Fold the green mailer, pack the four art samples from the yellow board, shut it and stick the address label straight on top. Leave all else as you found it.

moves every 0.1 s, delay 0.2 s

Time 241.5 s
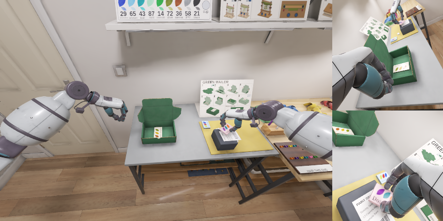C542 R591649372500600501438499579034t522531653i530584654m506588654e661585254 L434625370508600503408508461000t521450653i530435655m506437654e353597264

R442500505500485501500
R442501505500485501500
R442500505500485500500
R441499505500485500500
R441500505500485500500
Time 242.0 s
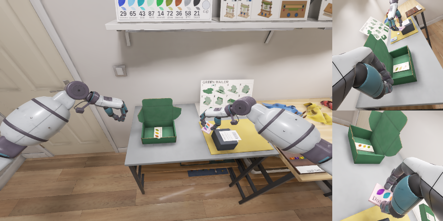C542 R561649374499600501420499560034t522531653i530584654m506588654e647600270 L434625369508600503408508461000t521450653i530435655m506437654e353596264

R441500505500485500500
R442500505500485500500
R442499505500485500500
R442500505500485500500
R441500505500485500500e459506536
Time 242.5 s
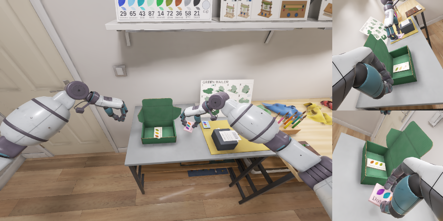C542 R531649377500600500407499536034t522531653i530584654m506588654e628609288 L434625369508600503408508461000t521450653i530435655m506437654e353596264

R442500505500485500500e457503535
R443499505500485500500
R443500505500485500500
R449506504500487500500
R457513504501489500500
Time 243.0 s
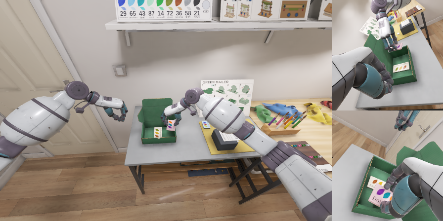C542 R501648379500600500401500510034t522531653i530584654m506588654e605612305 L434625369508600503408508461000t521450653i530435655m506437654e353596264

R470523503501493500500
R482532502500495500500
R493539501
R499541501
R500535500
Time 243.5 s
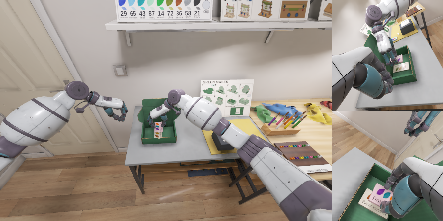C542 R485659380500600499400500495034t522531653i530584654m506588654e591615310 L434625369508600503408508461000t521450653i530435655m506437654e353596264

R500524500t501508498m500497499
R500511500t500502499i500501499m500501499
R501505500501500500500t500491500i500510500m500508500
R501502500t500484501i500517501m500513500
Rt500482501i500518501m500512500
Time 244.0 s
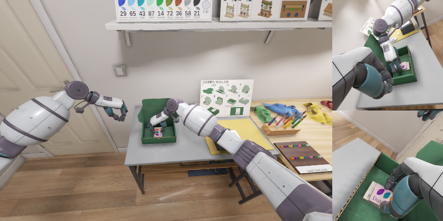C542 R484672381500600500400500495035t521531652i530584653m506588654e589619307 L434625369508600503408508461000t521450653i530435655m506437654e353596264

Rt500484501i500510501
Rt500494500i500503500m500503500
Rt500499500
R500498499t500502500
R500491499
